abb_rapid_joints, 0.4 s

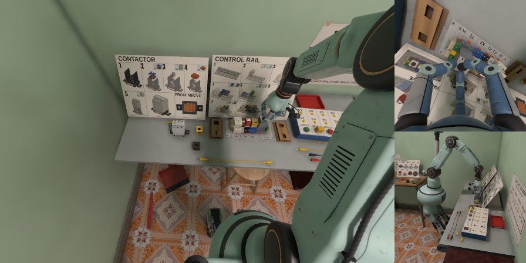R joints 11 25 105 2 43 -102, 464 -95 103, 0 0 -100, 0 100 0, 17, tips 0 -16 147, 14 8 146, -15 8 146. Torso joints 288. Base. Camera 39 213 673, 51 2 -86, 4 -100 0
MoveAbsJ [11.2,25.3,104.6,1.7,43.3,-102.3], vmax, fine, tool0;
g_MoveTo 16.6;
Set_thumb [0.0,-16.0,146.5];
Set_index [14.0,8.2,146.2];
Set_middle [-14.6,8.1,146.1];
Set_torso [287.8];
Set_base [0.0,0.0,0.0];

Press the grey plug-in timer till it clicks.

MoveAbsJ [11.2,26.9,104.6,1.8,41.8,-102.5], vmax, fine, tool0;
g_MoveTo 9.8;
Set_thumb [0.0,-11.9,144.6];
Set_index [9.0,5.3,143.9];
Set_middle [-9.8,5.5,143.8];
